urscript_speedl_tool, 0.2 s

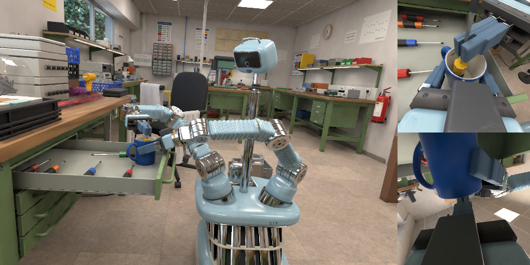R -174 214 934, 53 14 -84, 84 0 54, 3. L -178 283 942, -89 41 22, 24 0 97, 77. Camera 344, 2 22 98, 100 -8 0

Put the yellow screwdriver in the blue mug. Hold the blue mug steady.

speedl(in_tool([0.006, -0.001, 0.001, 0.00, 0.00, 0.00]), a=5) # right
rq_move(255) # right
speedl(in_tool([0.000, 0.000, 0.000, 0.00, 0.00, 0.00]), a=5) # left
rq_move(73) # left
